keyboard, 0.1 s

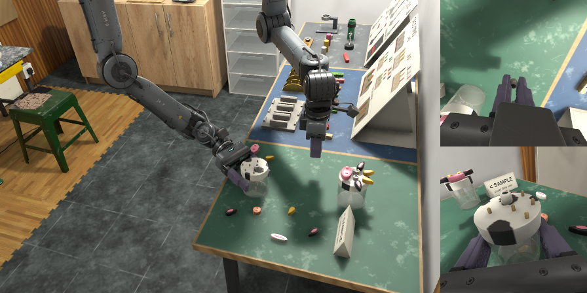R 28 764 826, 62 24 -75, -77 0 -64, 71. L 203 723 878, 1 100 0, 29 0 96, 12. Base. Camera 806, -6 61 79, 100 9 0

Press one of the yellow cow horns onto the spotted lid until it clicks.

R> x5 L> a23 r10 s6 e2 x12
